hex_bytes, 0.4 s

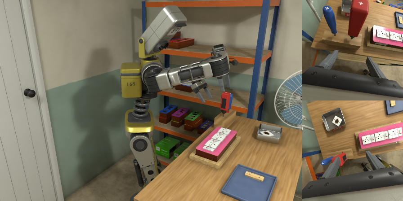R 411 431 1330, 22 97 -15, -59 1 -81, 78. L 344 551 1465, 48 79 -39, -63 0 -78, 86. Base. Camera 715, 0 36 93, 100 1 0

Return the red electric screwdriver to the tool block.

8AFA1D7A37FA9D57F3498800800800800800800382800800800
